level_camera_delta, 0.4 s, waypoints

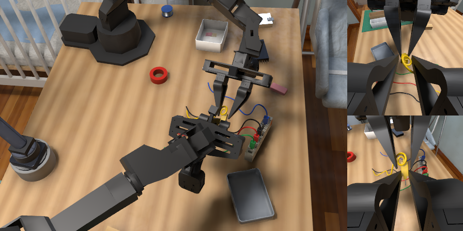R 50 692 472, 39 62 68, 89 -6 -45, 11. L 61 684 498, -33 58 -75, -90 6 44, 22. Camera 833, -6 81 59, 100 8 0

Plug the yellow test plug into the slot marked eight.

R501498500500500499498 L500500500500500499501
